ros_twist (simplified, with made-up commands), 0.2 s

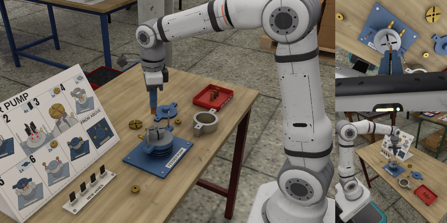R 527 -67 193, 0 0 -100, 56 -83 0, 3. Camera 113 694 725, 36 -76 -55, -90 -44 0

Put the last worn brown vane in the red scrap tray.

twist: {linear: {x: -0.034, y: -0.218, z: 0.021}, angular: {x: 0.02, y: 0.00, z: -0.47}}
gripper: {position: 0.000}
